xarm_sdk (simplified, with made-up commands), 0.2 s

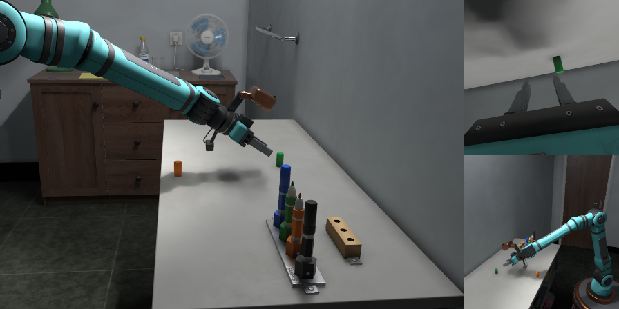R 864 272 73, 82 -9 -57, 11 99 -1, 45. Camera 379 -904 478, 30 90 -32, 95 -30 3
arm.set_servo_cartesian([863.9, 272.5, 73.2, -179.3, 55.4, 174.5])
arm.set_gripper_position(350)

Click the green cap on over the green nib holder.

arm.set_servo_cartesian([891.4, 312.5, 52.2, -179.7, 55.5, 175.9])
